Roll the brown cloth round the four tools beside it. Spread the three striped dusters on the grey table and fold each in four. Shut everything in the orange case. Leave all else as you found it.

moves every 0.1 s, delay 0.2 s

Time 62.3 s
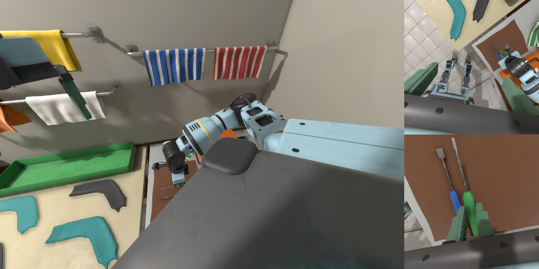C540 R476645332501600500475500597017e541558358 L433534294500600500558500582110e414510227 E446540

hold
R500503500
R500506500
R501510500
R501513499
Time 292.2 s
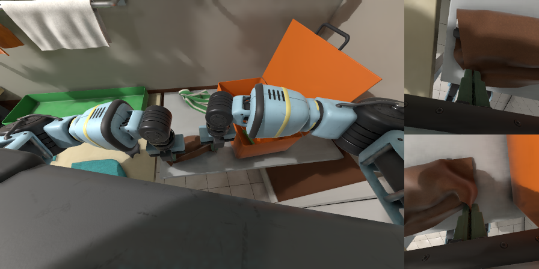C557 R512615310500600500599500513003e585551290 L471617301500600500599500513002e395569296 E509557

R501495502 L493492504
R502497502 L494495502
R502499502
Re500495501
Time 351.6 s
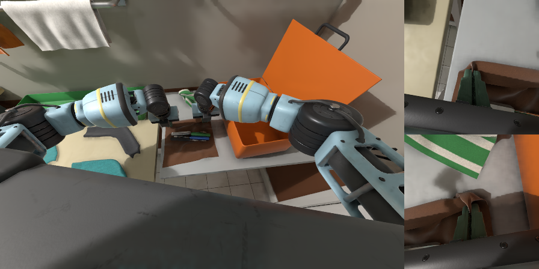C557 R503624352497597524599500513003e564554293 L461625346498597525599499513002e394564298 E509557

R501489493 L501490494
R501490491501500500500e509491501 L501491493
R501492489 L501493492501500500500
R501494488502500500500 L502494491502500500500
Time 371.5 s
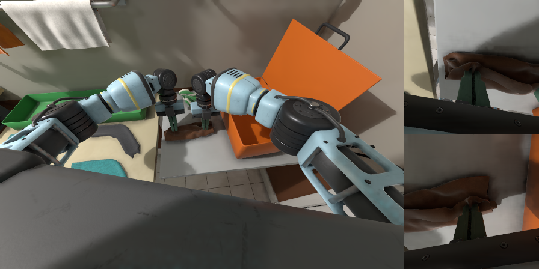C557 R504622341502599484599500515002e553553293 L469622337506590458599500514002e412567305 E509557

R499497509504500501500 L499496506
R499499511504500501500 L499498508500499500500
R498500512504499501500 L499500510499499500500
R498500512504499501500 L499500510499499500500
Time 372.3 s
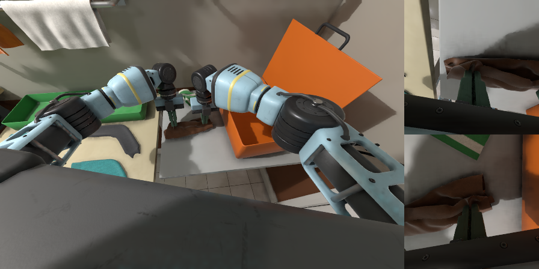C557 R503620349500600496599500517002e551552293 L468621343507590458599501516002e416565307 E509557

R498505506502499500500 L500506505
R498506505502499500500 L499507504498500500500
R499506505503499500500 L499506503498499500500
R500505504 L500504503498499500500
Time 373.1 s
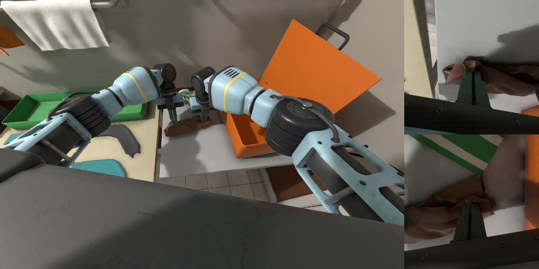C557 R502623354499600503598500519002e548553292 L468624347509588454598500518002e422565309 E509557

hold
hold
hold
hold
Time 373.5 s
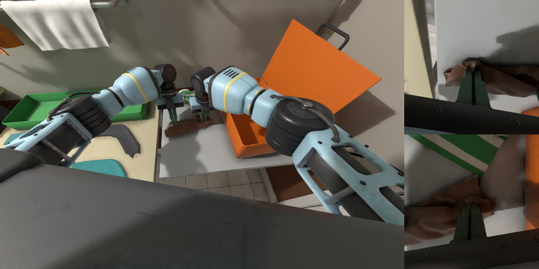C557 R502623354499600504598500519002e549553292 L468624347508588454598500518002e422566309 E509557

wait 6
R501505500499500500500
R501505500499500500510 L500501500499500500510
R501504499500500500505 L500501501499500500505
R500503499500500500505 L500501501500500500507
R500501501 L500501502
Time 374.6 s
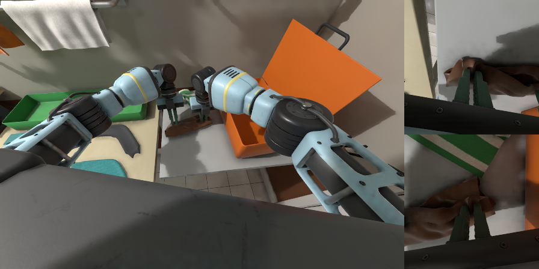C557 R502623354499600504598501519006e549553292 L468624347508588453598500518010e423566309 E509557

R499498501500500500512 L499500502500500500510
R499494501e501493501 L499497504
R500489501500500500504 L499492506500500500503
R500487501 L498489506
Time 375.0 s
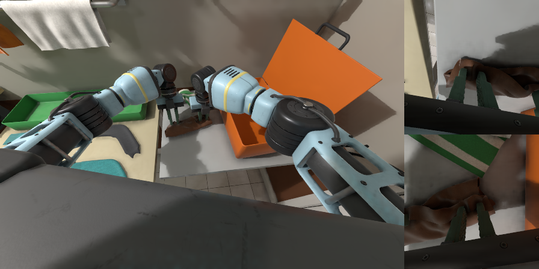C557 R502622354499600504598501519019e549552292 L467624348508588453598500518019e423565309 E509557

R500487500500498500506 L496488504501501500503
R500488498501494500500 L491488499504504500500
R501490496501490499506 L487488492506506499500e470494495
R502491494501487499500 L484489487507508499500
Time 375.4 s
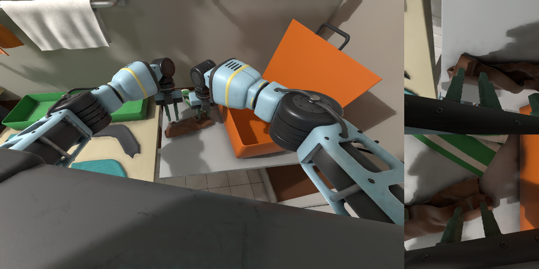C557 R502616354499600504597500523029e551549293 L465619349507589455599500516025e421563309 E509557

R502492493501486499506 L483489485508509499505
R503493492501486499500 L483490484509509499500
R502493492501485499507 L483489484509510499500
R502493493501485499500 L483489484508510499500
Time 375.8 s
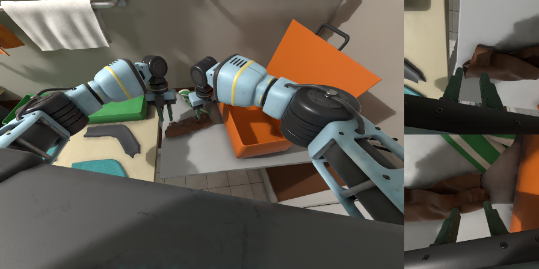C557 R503613351499600506591498542041e557547294 L458614343504594466600497503030e405561305 E509557

R502493493501485499506 L483489484508509499504
R502492492501486500500 L483489484508509499500
R502492492501486500506e512491501 L483489484508509499503
R502493492501485499500 L484489484508510499500
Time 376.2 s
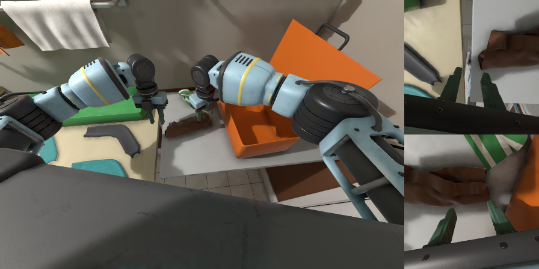C557 R504610347499600507579496561054e562545294 L451609336501598478599496488034e392559299 E509557

R502493492501485499507 L484489484508510499500
R501493492501486499500 L483488485509509500500
R502492493501486499503 L483488485509509500503
R501493494501488499500 L486490487507508499500
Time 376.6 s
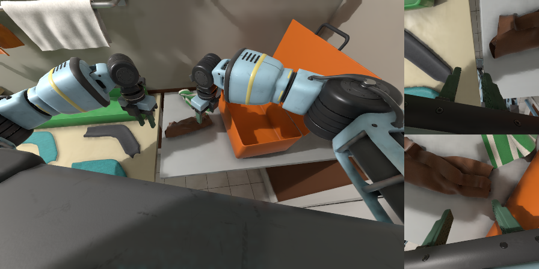C557 R504607344499600509564494577067e567542294 L444604329500600491596498473037e381555291 E509557

R501495495501491499500 L490493490504506499500
R501498497500494500500 L495496494502503500500
L498499498501501500500
hold
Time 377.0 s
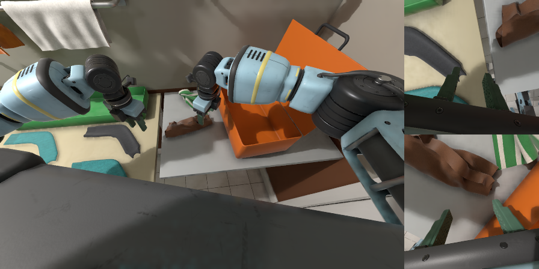C557 R505604342498599510552492585070e569540294 L439601325500600499593500465040e375553285 E509557

hold
R498501500500498500500
R497501501500496500505
R494502501499492501500
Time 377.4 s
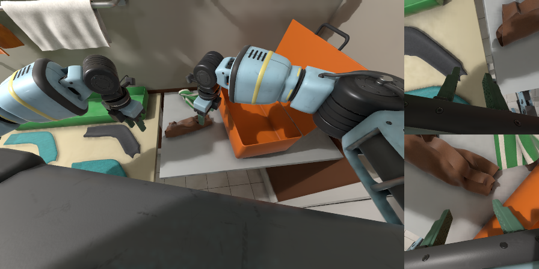C557 R505605341498599510550493586070e569541294 L439601325500600500593500464040e374553285 E509557

R491503501499488502504
R490503501499486503500
R490503502499485503504
R489503501499485503500
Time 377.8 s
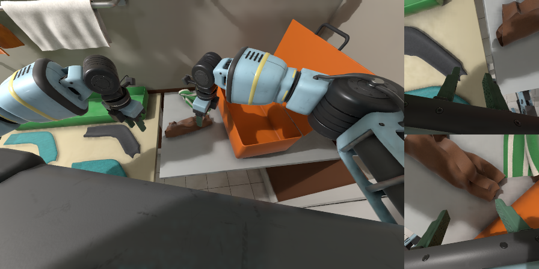C557 R501605342494599508536495593079e567542294 L439601325500600499593500464040e374553285 E509557

R489503501498484503504
R489503501498484503500
R489504501499485503504e491502500
R489504500499485503500
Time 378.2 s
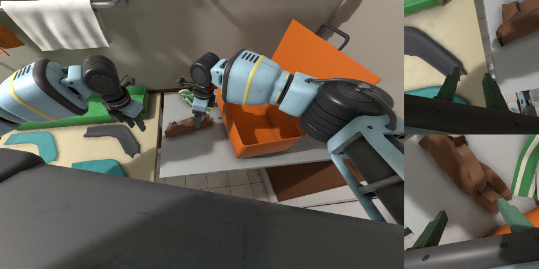C557 R497607343488599504513498599087e564545294 L439601325500600500593500464040e374553285 E509557

R490503501499485503505
R489503501499485503500
R489503501499484503504
R490504500498484503500
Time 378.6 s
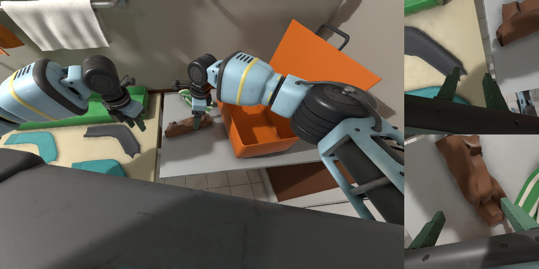C557 R492608343484599499491499600096e559546294 L439601325500600500593500464040e374553285 E509557

R490505500498486503500
R491507501499489503500
R493510501500492502500
R494514501500495501500
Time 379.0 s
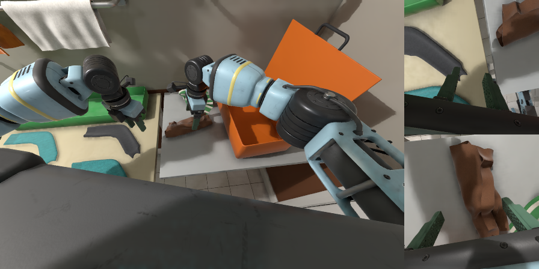C557 R488610344480598493470501595100e553549293 L439601325500600500593500464040e374553285 E509557

R496516501
R497513501
R499508501
R499504500
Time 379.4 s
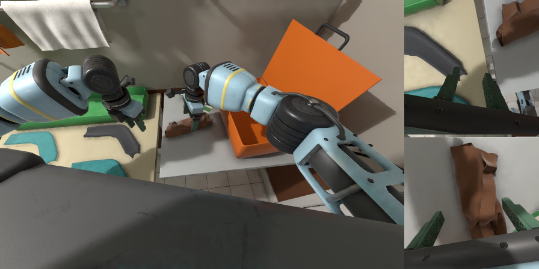C557 R486616344480598492466500594100e548552292 L439601325500600499593500464040e374553285 E509557

hold
hold
hold
R500502501
R500504502500499500500
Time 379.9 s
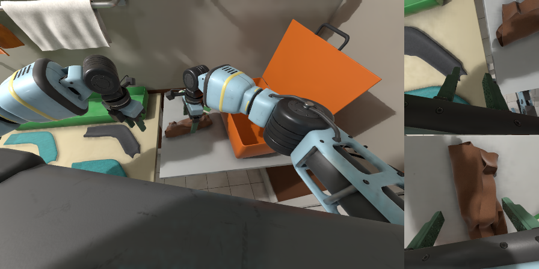C557 R485617344480598492466500594100e548553292 L439601325500600500593500464040e374553285 E509557

R500507502
R501509503
R501511502
R500511501
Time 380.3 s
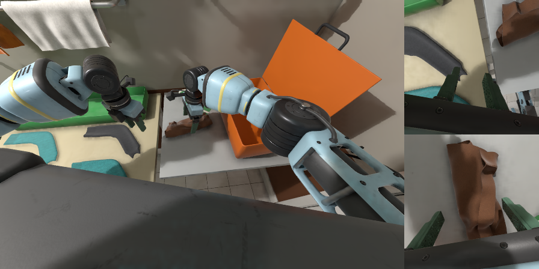C557 R486619345480598492465500594100e546554291 L439601325500600500593500464040e374553285 E509557

R500511501
R500511501
R500509500
R500506499
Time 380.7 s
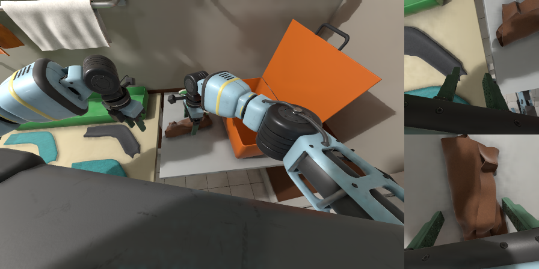C557 R486624346480598492465500594100e543557290 L439601325500600500593500464040e374553285 E509557

R500503500
hold
hold
hold
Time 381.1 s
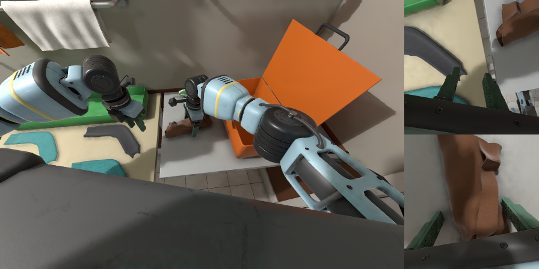C557 R486626346480598492465500594100e543557290 L439601325500600500593500464040e374553285 E509557

R500500500500500500495
hold
R500500500500500500495
R500500500500500500495
hold
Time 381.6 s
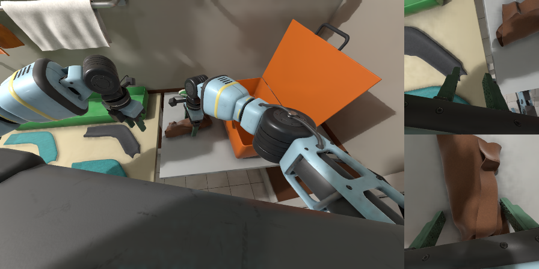C557 R486626346480598492465500594095e543557290 L439601325500600500593500464040e374553285 E509557

R500500500500500500495
hold
R500499500500500500495
hold
